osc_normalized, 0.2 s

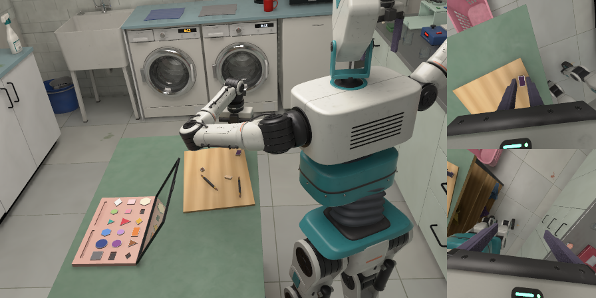R 315 -307 392, 0 0 -100, 0 -100 0, 128. L 498 181 47, 0 0 -100, -57 -82 0, 26. Base. Camera -816 691 963, 79 -27 -55, -37 -92 -8

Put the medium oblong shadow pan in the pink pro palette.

[0.000, 0.000, 0.000, 0.000, 0.000, 0.000, -1.00, -0.022, 0.012, -0.054, 0.000, 0.000, 0.000, 0.59, 0.000, 0.000, 0.000]
